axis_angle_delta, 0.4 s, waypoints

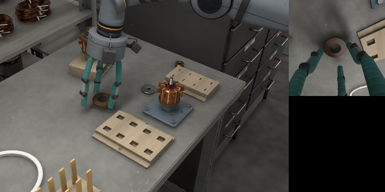R 742 203 31, 8 21 -97, -98 -15 -11, 70. Camera 247 849 689, 37 -69 -62, -86 -50 4

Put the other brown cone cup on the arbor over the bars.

position: -7.7 -3.3 9.9; rotation: 0.02 0.00 1.00 8.0; gripper: 6.1
